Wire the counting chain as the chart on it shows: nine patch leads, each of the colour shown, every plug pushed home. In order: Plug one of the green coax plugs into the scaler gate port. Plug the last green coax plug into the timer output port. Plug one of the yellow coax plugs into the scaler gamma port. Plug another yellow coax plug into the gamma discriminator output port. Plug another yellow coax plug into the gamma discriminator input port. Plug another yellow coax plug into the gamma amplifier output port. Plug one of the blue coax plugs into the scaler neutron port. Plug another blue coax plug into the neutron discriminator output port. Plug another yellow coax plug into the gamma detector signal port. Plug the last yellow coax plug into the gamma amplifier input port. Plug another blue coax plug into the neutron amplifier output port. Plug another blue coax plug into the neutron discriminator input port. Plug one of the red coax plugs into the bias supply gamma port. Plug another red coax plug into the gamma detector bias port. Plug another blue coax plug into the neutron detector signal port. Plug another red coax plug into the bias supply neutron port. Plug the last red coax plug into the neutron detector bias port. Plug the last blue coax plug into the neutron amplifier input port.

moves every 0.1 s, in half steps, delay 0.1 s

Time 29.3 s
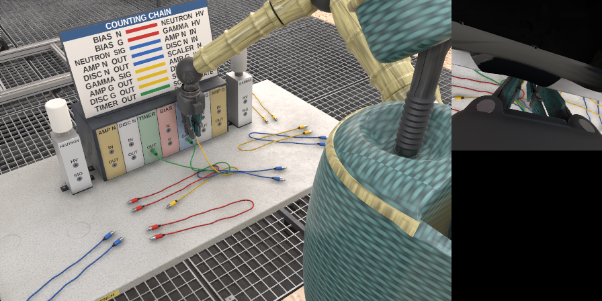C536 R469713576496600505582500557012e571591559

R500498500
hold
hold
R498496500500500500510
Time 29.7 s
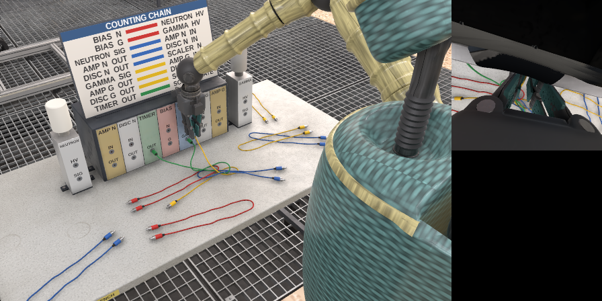C536 R469714576496600506582500557012e571591559

R498496500500500500509
hold
hold
R500498500500500500506
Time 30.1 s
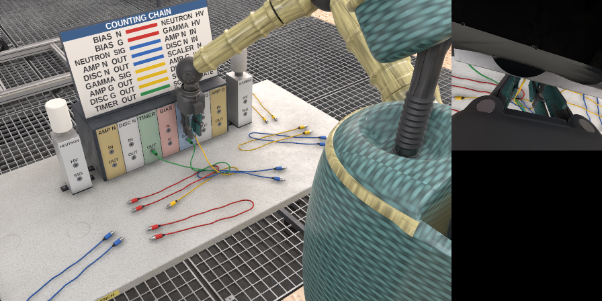C536 R469713576496600506582500557021e571591559

R500496498
R502488498
R502482498
R502476498500500500518
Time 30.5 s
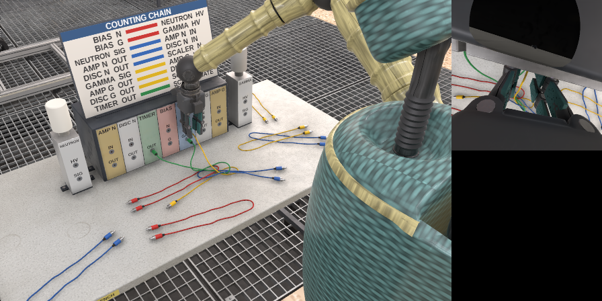C536 R469711576496600506582500557027e572590559

R501470496e512488498
R501464496e514486498
R503458496e515482496
R503462492
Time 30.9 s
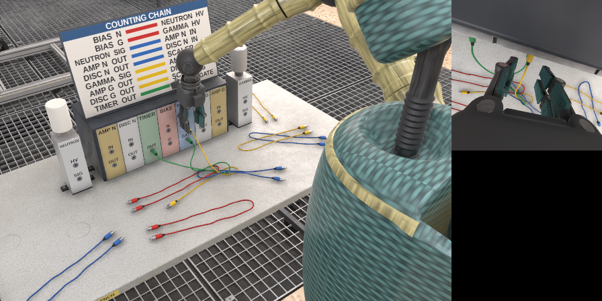C536 R469704576496600506582500557045e574587558

R506472485
R507486463500486500500
R505506432500464500500
R502520411502444500500e499506504
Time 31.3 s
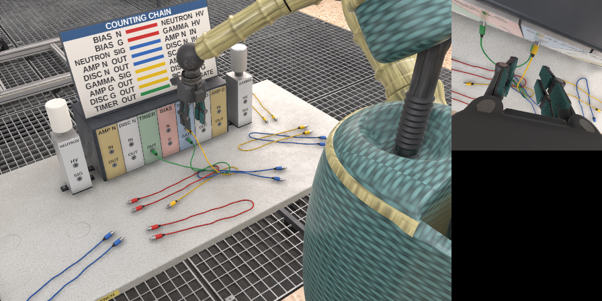C536 R470700570495600505577500564045e577582556

R494528408500426500500e497520510
R489530414500414500500e490530513
R487530419500412500500e488536516
R486526423498412500500e484538516
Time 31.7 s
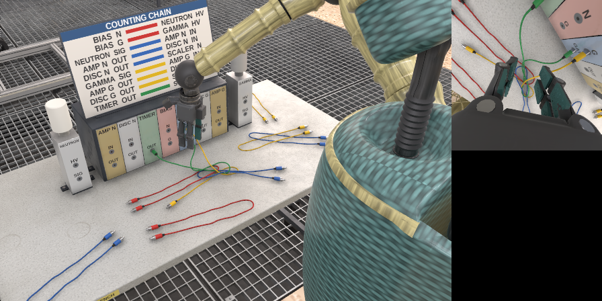C536 R469706550493600503529499596045e576586558

R486526423498412500500e480540513
R484528423500412500500e475540509
R482530421500414500500e469540506
R482532421498422500500e464540501
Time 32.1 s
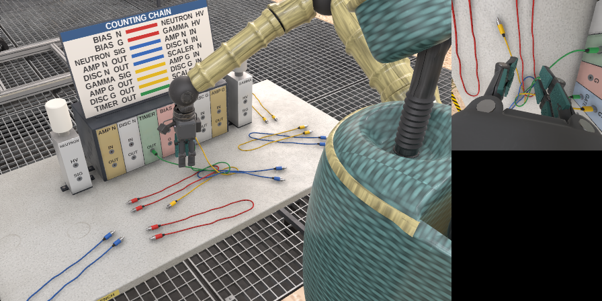C536 R465712533493600498463499593045e571594560

R484532427498434502500e462536497
R484530439500450502500e464530495
R488530452500470500500
R492528469500486500500
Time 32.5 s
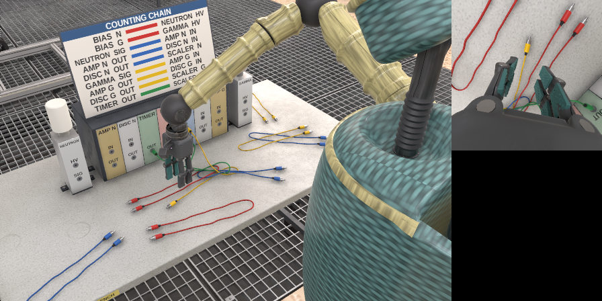C536 R461719519495600495426499567045e562601560

R496520487
R498508498
R500502500
hold
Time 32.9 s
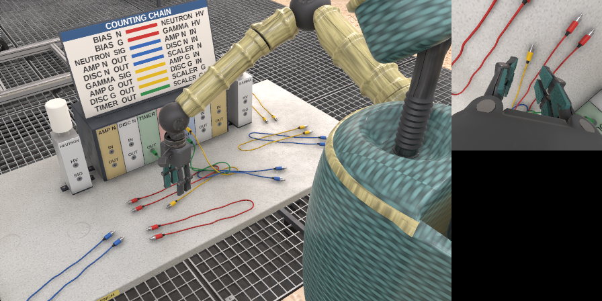C536 R460722516495600495423499564045e558604559

hold
hold
hold
R500520500500500500478
R498542498
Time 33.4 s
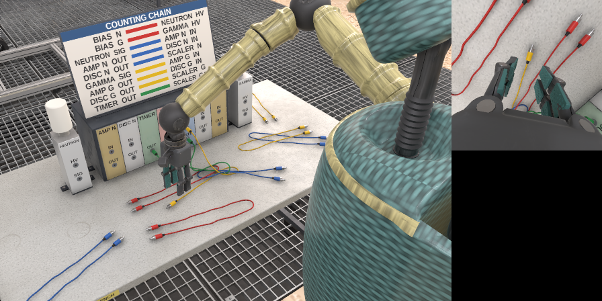C536 R460723516495600495424499564045e558604559

R498554498500498500500e483534504
R498550500
R500536500
R500520498
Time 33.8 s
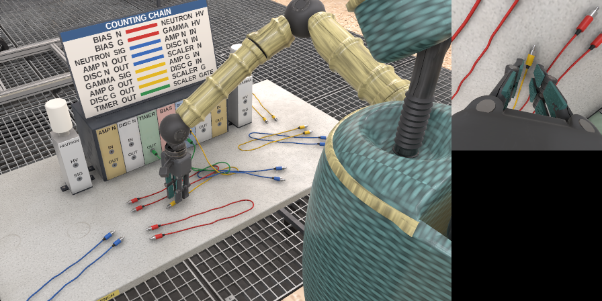C536 R460733516495600495423499564023e555610559

R500508498
hold
hold
R500504500498500500490
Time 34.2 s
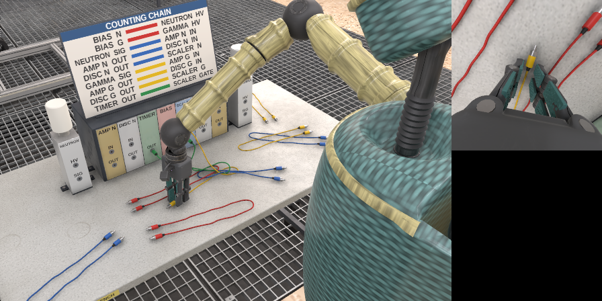C536 R460735516495600495423499564023e554611559

R500504500498500500490
R500504500500500502490
R500504498500500502494
hold
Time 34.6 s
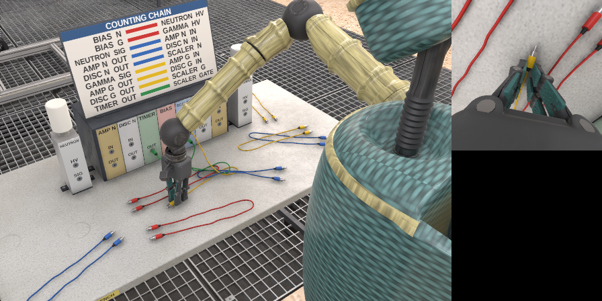C536 R460735516495600495423499564013e554611559

hold
hold
R500502500
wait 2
R502490500
R504472503500504500500e516486504
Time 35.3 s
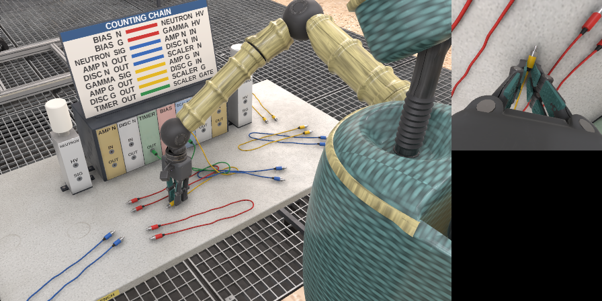C536 R460735516495600495423499564012e554611559

R514440518500518500500e535464507
R525418536500536500500e557444510
R541418558500556500500e571434510
R552434576498570498500e579440511
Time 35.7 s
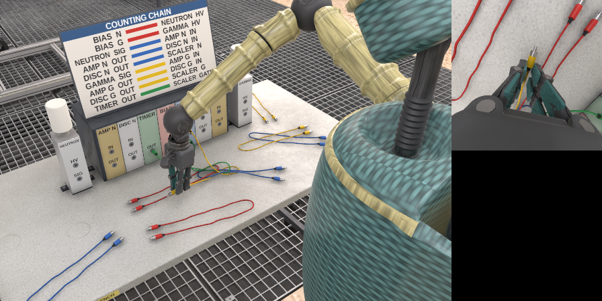C536 R463724520493600496433499574012e562603560

R553450584498578498500e577448510
R553462586500582498500e570454505
R553472588500584498500e563458500
R553480588500582498500e557464500
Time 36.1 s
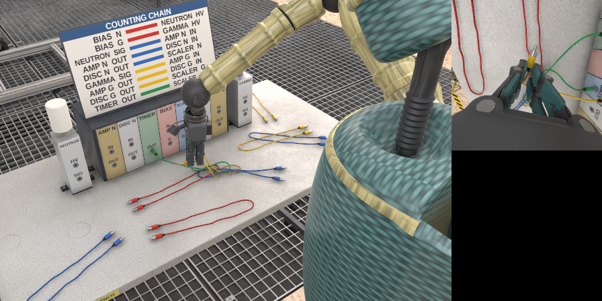C536 R475712537492600499484500599012e579591562

R550490590500582498500e547470498
R548500593500582498500e538480499
R540514594502576498500e528492502
R532528589502566500500
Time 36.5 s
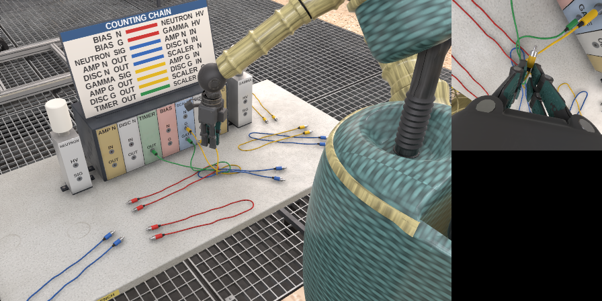C536 R486709557493600503546501589012e590585562

R518542577500554500500
R504548563500542498500
R492544545502524498500e475526509
R486532528502510500500
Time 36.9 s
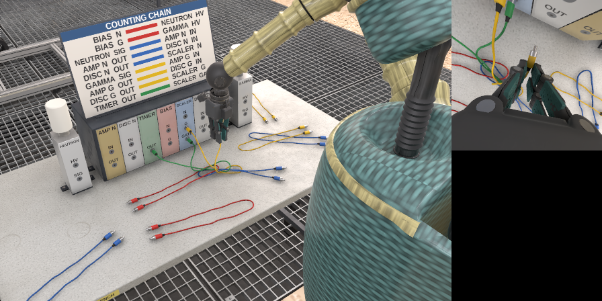C536 R491718575495600505579501562012e590588563

R490518517
R495510507
R496502503
hold
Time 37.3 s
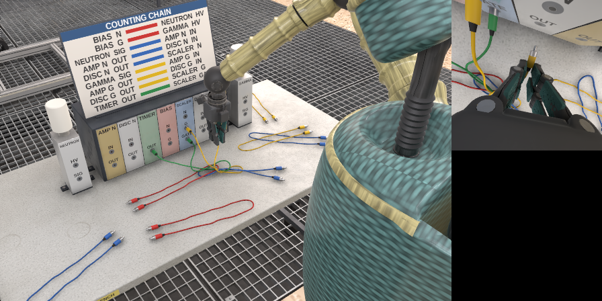C536 R490723579496600506582500558012e587592565

hold
hold
hold
R486500512
R474500525
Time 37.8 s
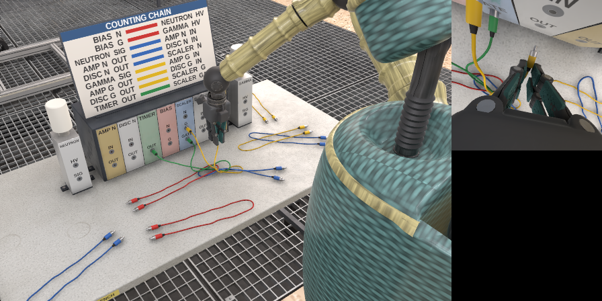C536 R489723580495600506581500558012e587592565

R477500521
R486500514
R490496511
R493498509
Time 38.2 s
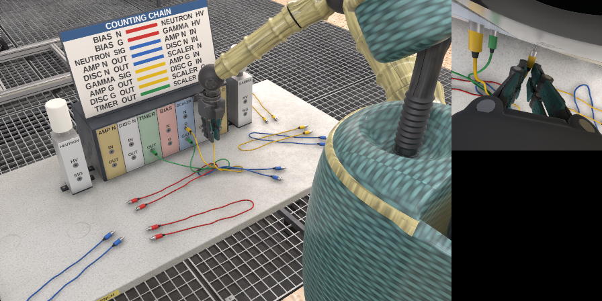C536 R485723584496600506581500558012e584595565

R491498509e499510504
R490498511
R488498513502500502500
R488498515
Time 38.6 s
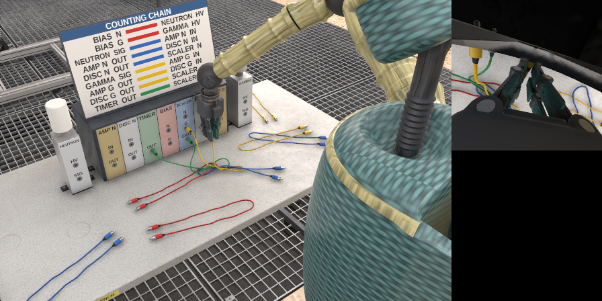C536 R484723586496600505582500558012e583597566

hold
hold
R497498504
R498498500
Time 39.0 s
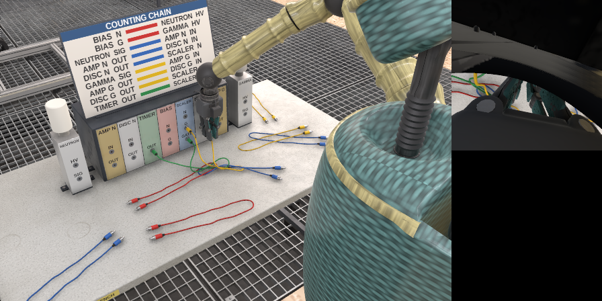C536 R483723586496600505582500558012e583597566

hold
hold
hold
hold
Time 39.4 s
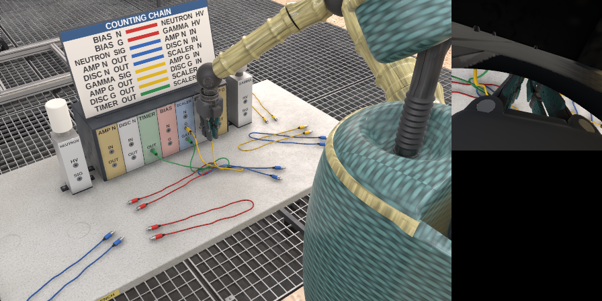C536 R483723586496600506582500558012e583597566

hold
hold
hold
R500500500500500500500
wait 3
R500500500500500500510
R500500498500500500509
hold
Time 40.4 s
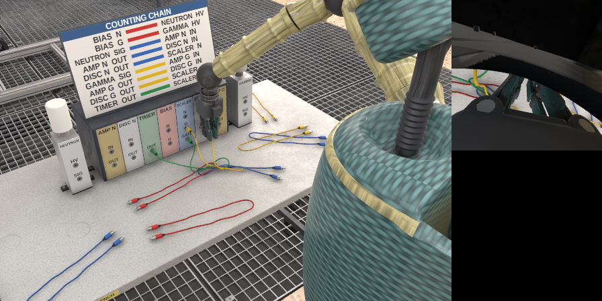C536 R483723587496600505582500558017e583597566

hold
R502496498500500500506
R507488491502500500500
R528478488502506500500
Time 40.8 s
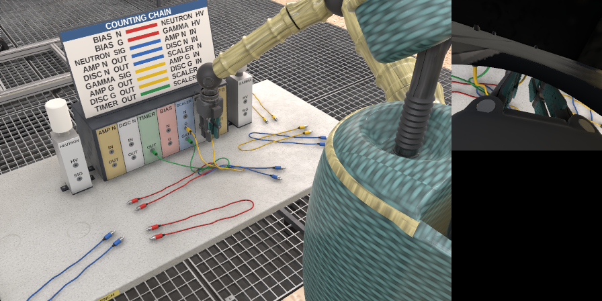C536 R484723586496600505582500558022e583596566

R562472490500520500500
R591472500500538500518e573456496
R609480513500556500500e579456495
R612488523500568500500e572456490
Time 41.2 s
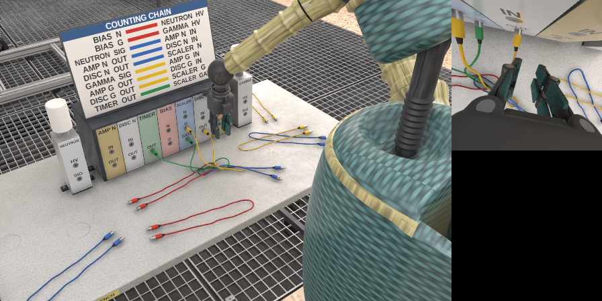C536 R496718584496600507590500544039e593588564

R607492527498574500500e560460486
R603496526498576498500e552464485
R601498528500578498500e545468484
R599500532500580498500e542470486
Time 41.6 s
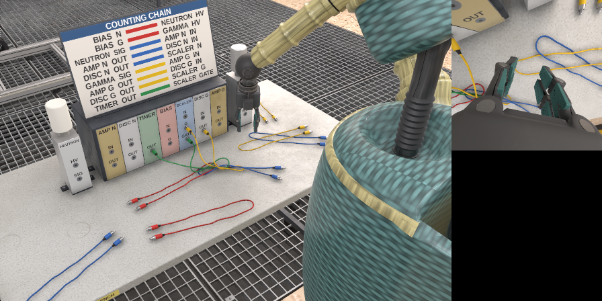C536 R520716589499600507600501492045e607579561

R599502532498580498500e540474485
R598504533498576498500e538476485
R600506534500572498500e540480487
R598506533500566498500e540486489
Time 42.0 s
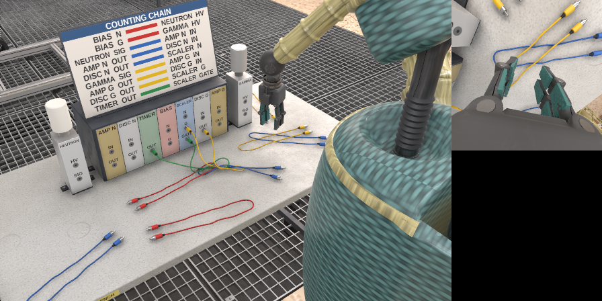C536 R542717596503600506578501437045e617573558

R592510533500554498500e537492493
R579514529500540498500e533498498
R558518520500524498500e522504503
R537518513500512498500
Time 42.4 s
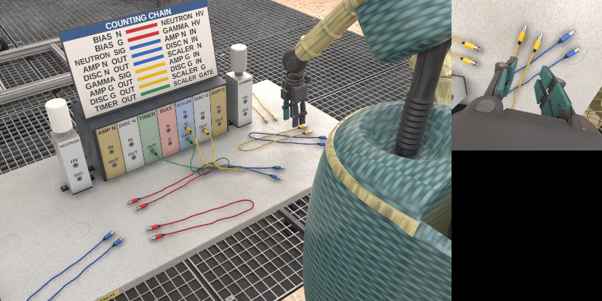C536 R562719602505600503545501411045e626572556

R517516506
R504510501
hold
hold
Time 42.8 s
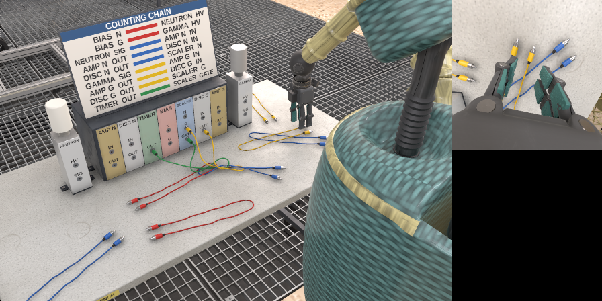C536 R567723604506600503541500409045e628573557

hold
hold
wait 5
R501520496500502500500
R501542494500504500500
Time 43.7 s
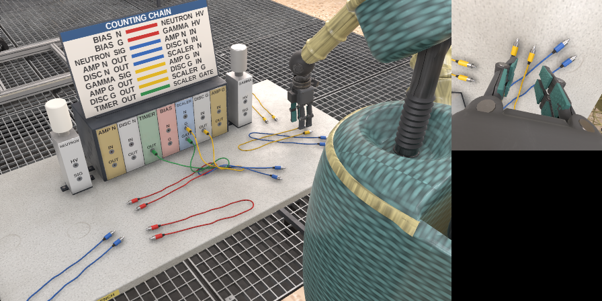C536 R567723604506600503540500409045e627573557

R501552496e479526517
R500548498e483528518
R500536498
R500520500
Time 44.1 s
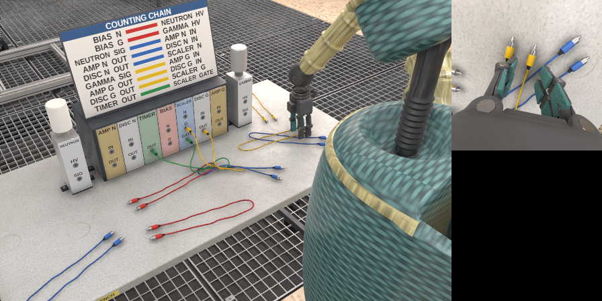C536 R568734603507600503539500408045e623578561

R498506500
R498504500502500502461
R500504500
hold
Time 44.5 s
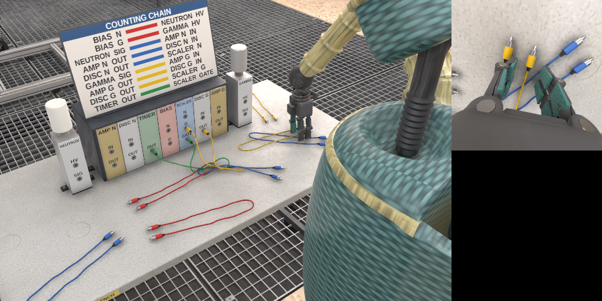C536 R568735603506600503539500408042e621579562

R498504502500500500500
hold
hold
R500504500
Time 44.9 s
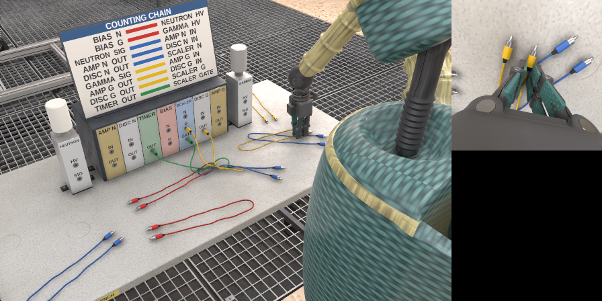C536 R567735603507600503539500408012e621579562

hold
hold
hold
hold
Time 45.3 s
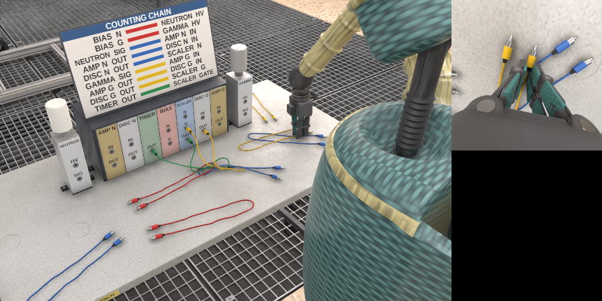C536 R567735603507600503539500408012e621579562

hold
R500490500
R494472497500498502500
R474444484500484500500e519472482
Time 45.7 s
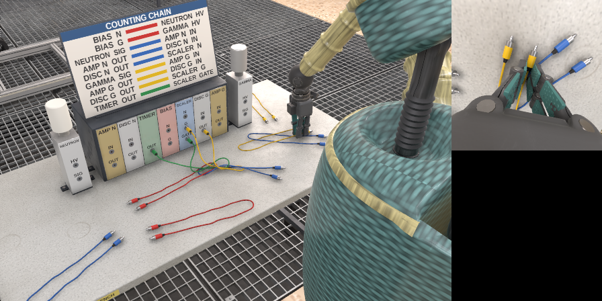C536 R567734603506600503539500408012e621579561

R449422471500466500500e513464476
R421426457500446500500e495470479
R402444448500432498500e481484489
R396460448500424498500e472496498
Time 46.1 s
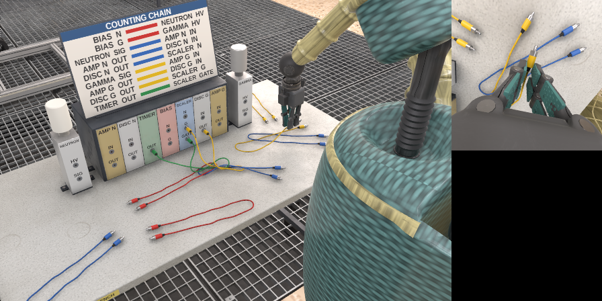C536 R554719597505600505566501425012e623572557

R398470450500420500500e473504504
R400474450500418502500e473512508
R400476452500418502500e470516510
R397478454500418502500e464522513
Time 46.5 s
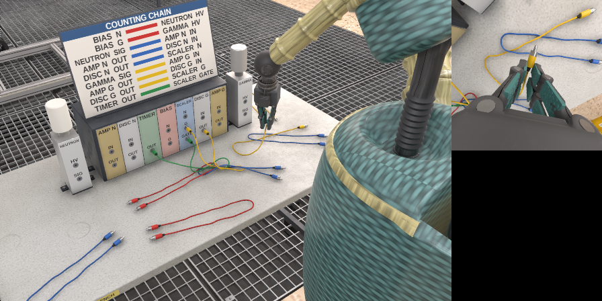C536 R531712586502600508597500477012e616572557

R393482455500420500500e456524514
R393486457500426500500
R396490464498436502500
R404494477498448502500e446530511
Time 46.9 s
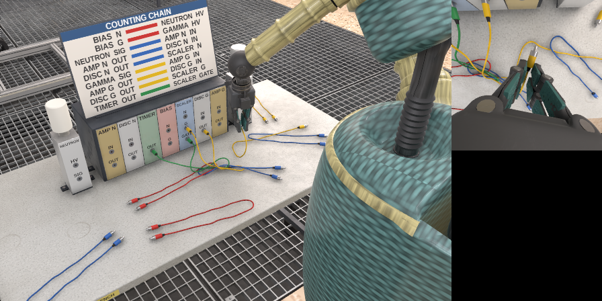C536 R508709577498600508594499534012e605577559

R416498493500462502500e450534511
R436504508500476502500
R457506518500488502500
R478504517
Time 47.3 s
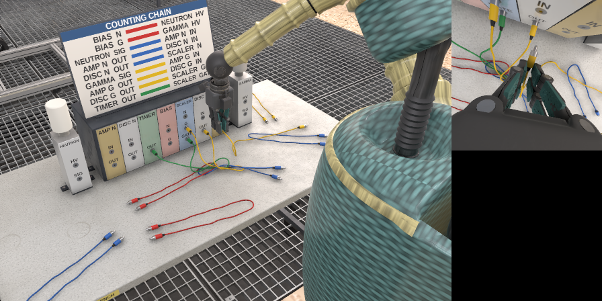C536 R491709577496600506582500557012e593583562

R491502509
R497500504
hold
hold
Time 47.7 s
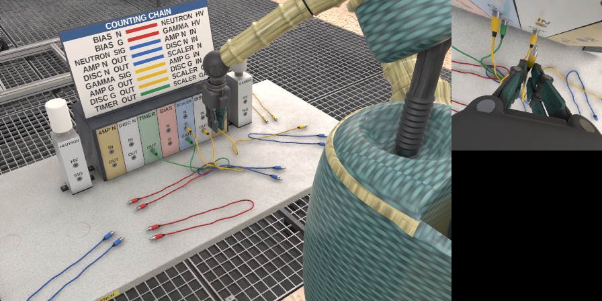C536 R489709579495600506582500558012e591585562

hold
hold
R486498514
R472498527
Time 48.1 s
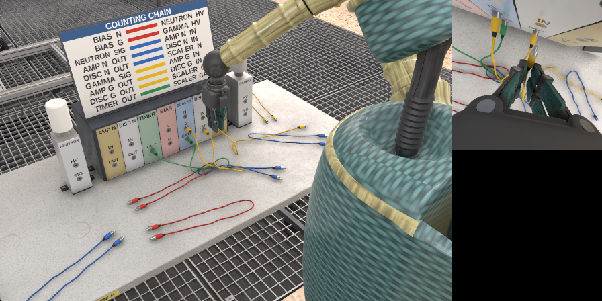C536 R489709579495600506582500558012e591585562

R474500525e485518506
R486502516
R494500511
R493496509
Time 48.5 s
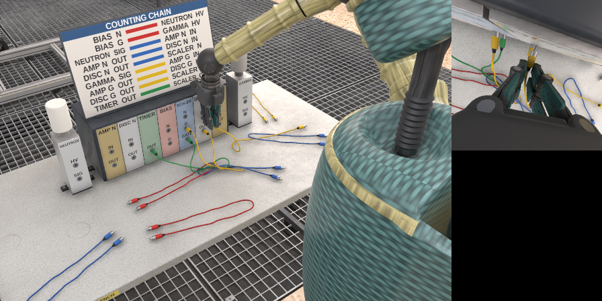C536 R485709584495600506582500558012e588588563

R491498509
R490498511
R490498513
R488498515
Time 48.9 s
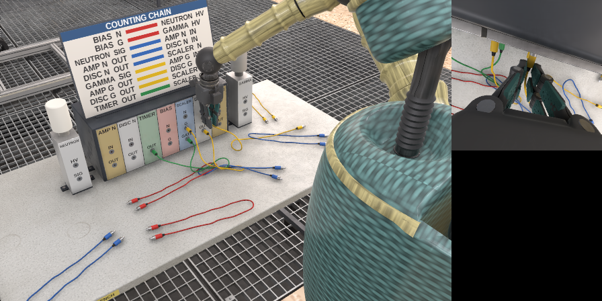C536 R484709585496600505582500558012e587589563

R488498513
R493498507
R496498503
R498498500
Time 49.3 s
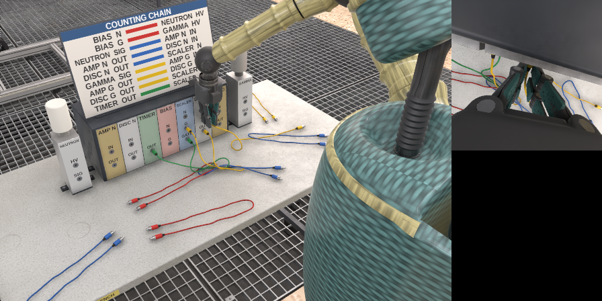C536 R483709586496600505582500558012e586590564

hold
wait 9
R500500500500500500500
hold
hold
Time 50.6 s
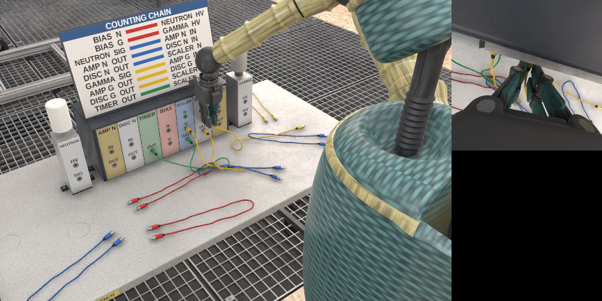C536 R483709586496600506582500558012e586589563

hold
R500500498500500500510
R500500498500500500509
hold
R498498500
R498498500500500500506
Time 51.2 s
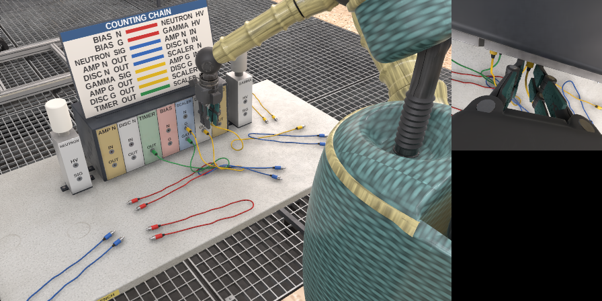C536 R483709586496600506582500558021e587589563

R498494500502500500500
R500488500
R500480498
R501476496500500500518
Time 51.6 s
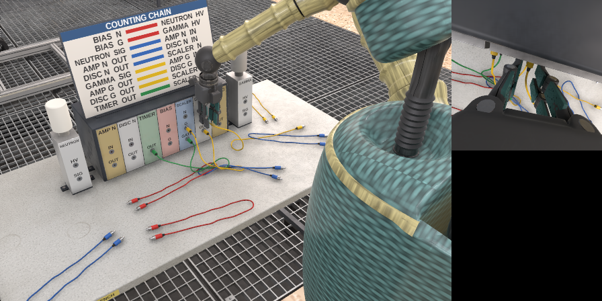C536 R483708586496600507582500558027e587588563

R500470498
R502466498
R503460496e517486496
R505460495
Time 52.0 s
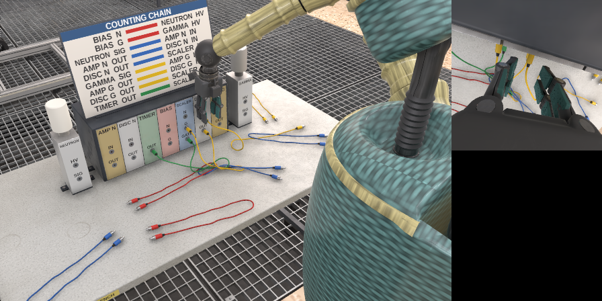C536 R483702586495600507582500558045e588585561

R512468489
R528480486500492500500
R564486490500472500500
R595492501500452500500e610508523
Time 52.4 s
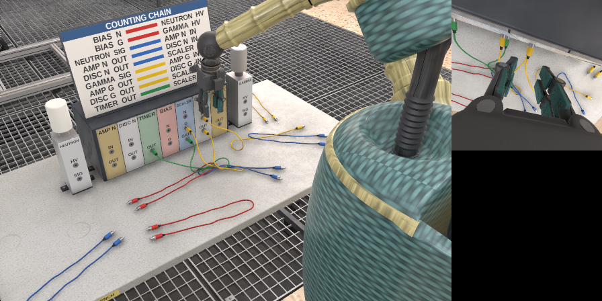C536 R486695584495600507580500560045e594581560

R609504515500432500500e627532531
R608516525498418500500e627548531
R597522529498412500500e618556526
R588522532500410498500e602560522
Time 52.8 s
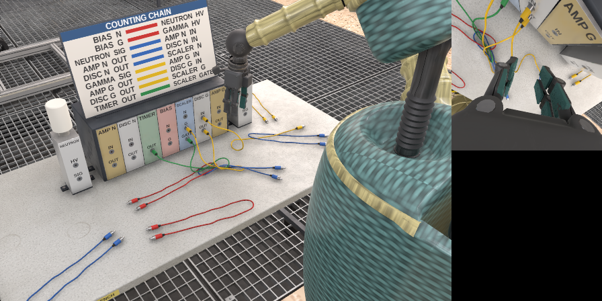C536 R509696586492600504543500590045e620586566

R582524533500410498500
R576524536500412500500
R568526537500414500500e565552509
R563526539502416498500e555550508
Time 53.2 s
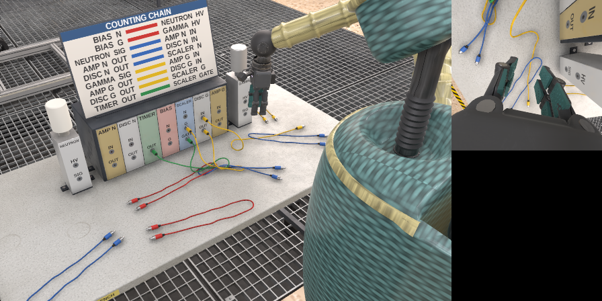C536 R527701593492600498476500597045e641599569

R559528544502416498500e542544506
R554530550500416500500e534540505
R545532558500416500500e517538506
R534538565502416500500e499534510
